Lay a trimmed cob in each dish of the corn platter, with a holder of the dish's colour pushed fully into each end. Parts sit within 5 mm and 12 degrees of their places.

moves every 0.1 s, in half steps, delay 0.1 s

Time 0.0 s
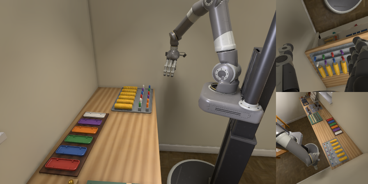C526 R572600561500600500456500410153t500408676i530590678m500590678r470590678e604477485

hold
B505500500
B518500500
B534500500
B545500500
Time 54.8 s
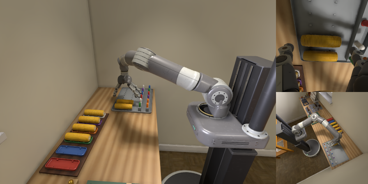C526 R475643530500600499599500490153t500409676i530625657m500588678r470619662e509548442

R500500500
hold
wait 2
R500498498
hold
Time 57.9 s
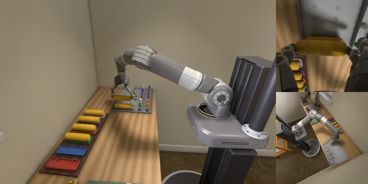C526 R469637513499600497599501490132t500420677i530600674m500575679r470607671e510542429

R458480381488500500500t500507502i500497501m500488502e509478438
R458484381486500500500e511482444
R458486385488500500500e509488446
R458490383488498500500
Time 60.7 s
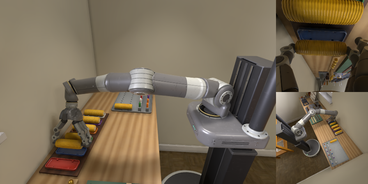C526 R414646401496591458600500490131t500419677i530595676m500574679r470608670e506559395

R500510500
R500518500
R500522500
R500522500
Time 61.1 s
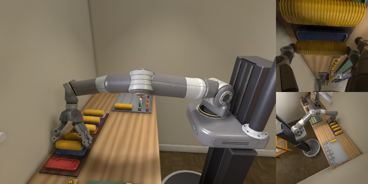C526 R414648401496591458600500490131t500419677i530595676m500574679r470608670e506561395

R500520500t500506501m500492501
R500516502t500502500m500497500
R500508502t500499500m500501500
Rt500497500m500502500
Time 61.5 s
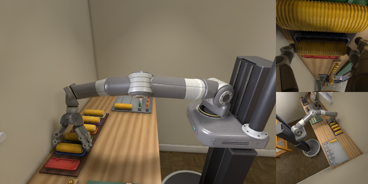C526 R414653401496591458600500490132t500419677i530595676m500574679r470608670e505563396

Rt500496501m500503501
R500500498t500496501m500503501
Rt500493500i500514493m500511500r500508494
Ri500520489
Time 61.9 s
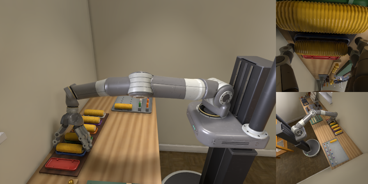C526 R414653401496591458600500490141t500414677i530595676m500578679r470608670e505563396

R502500502t500497499i500520488m500507499r500509493
Ri500515489r500510492
R500492502i500510492r500508493e500504496
R500480504i500507494
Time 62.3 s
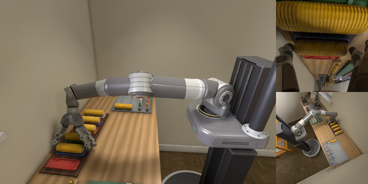C526 R414653401496591458600500490153t500410676i530617663m500588678r470619662e505563395

R502466508r500502498
R506452514r500505496
R529450535502500500500
R557456557i500501499r500503497
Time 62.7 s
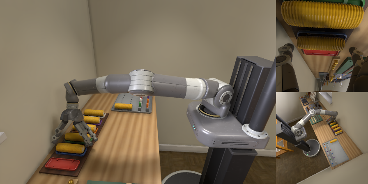C526 R414646403496591458600500490153t500409676i530624658m500589678r470622660e506560395

R570464581504500498500
R568472599506500498500
R564480607508500496500
R564484611510500496500
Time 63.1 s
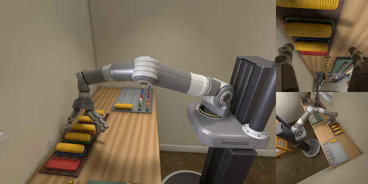C526 R428638419495592461599501490153t500409676i530624657m500589678r470625657e510546395

R562486613510498496500e505476528
R560488613510498498500e501482532
R558490615510500498500e499484538
R558490617510500496500
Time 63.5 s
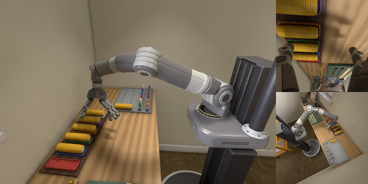C526 R441635444496594467600501490153t500409676i530625657m500589678r470625657e512540401

R556494617510500496500
R554498617510500498500
R554498615510500498500
R554498615510500498500
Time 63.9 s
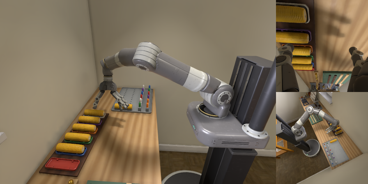C526 R453633470497596474600500490153t500409676i530625657m500589678r470625657e511537412

R554502615510502498500
R552506613510502498500
R550510607510500500500e495518554
R544516599510500500500
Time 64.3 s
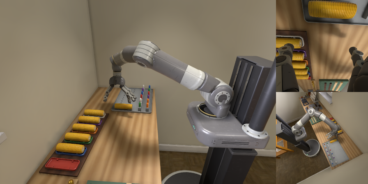C526 R465634496498598481599500490153t500409676i530625657m500589678r470625657e511538426

R533528575508500498500
R521536546
R510534520504500500500
R502524504
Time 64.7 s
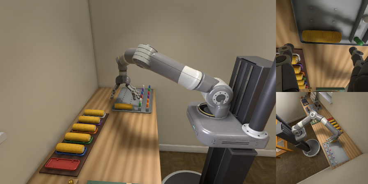C526 R473639513499599485600500490153t500409676i530625657m500589678r470625657e510543436

R500512496
hold
hold
hold
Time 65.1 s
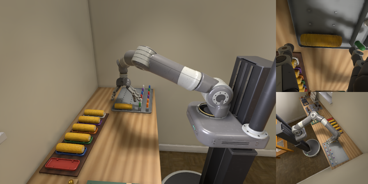C526 R473643514499599486599500490153t500409676i530625657m500589678r470625657e509545436

R498508500
R498518500
R498530498
R498538498
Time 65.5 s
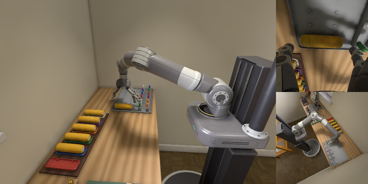C526 R473645514499599486599500490153t500409676i530625657m500589678r470625657e509546436

R498540496
R498536496t500504500m500496500
R500526496t500511500m500488500
R500516498t500511500m500489500
